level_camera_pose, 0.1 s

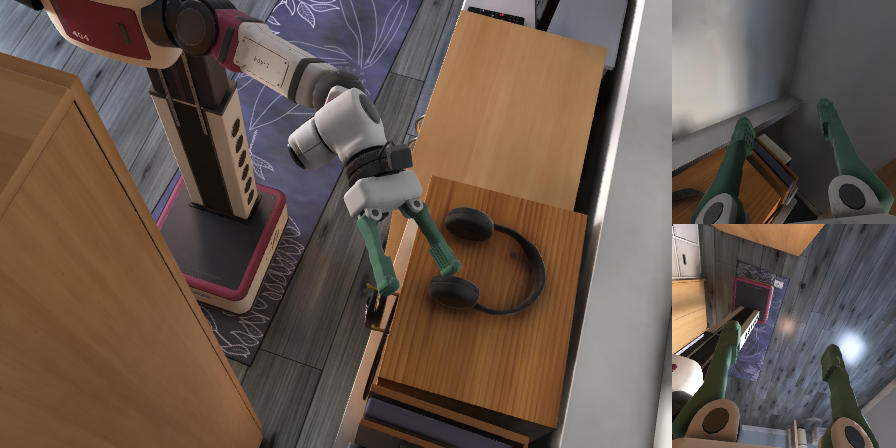R -745 942 805, 0 100 0, -95 0 32, 100. L 106 733 290, 38 13 -92, -83 -40 -40, 79. Camera 1374, 1 90 43, 100 -1 0
R314735451500600500405500532100 L526683323538513408417460460079

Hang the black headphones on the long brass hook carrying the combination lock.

L533698325548536420429462440079
